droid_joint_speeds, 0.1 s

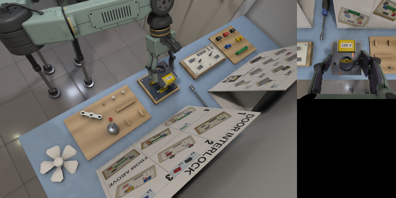R joints 6 108 -82 93 -95 90 76, 705 378 105, 41 9 -91, 21 -98 0, 76. Torso joints 591. Camera 979 96 642, -32 31 -90, 42 89 16

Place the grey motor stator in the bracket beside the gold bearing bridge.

[0.02, -0.02, -0.06, 0.10, -0.09, -0.05, -0.02, 0.45, 0.000]
